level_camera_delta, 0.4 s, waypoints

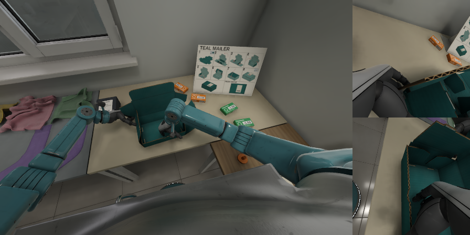R -25 579 275, 37 92 -15, -85 40 35, 64, tips 12 -6 125, 16 104 124, 6 43 74. L -213 533 346, 90 38 -23, 1 -53 -85, 50, tips 15 -3 124, 15 -93 125, 7 -43 74. Base. Head -13 56. Camera 617, 0 82 57, 100 0 0

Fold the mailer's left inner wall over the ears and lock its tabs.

R502504501500500499502t502499500i498502499m500500499 L514496499500466500481t500493501i500508501m500500497 B500500500
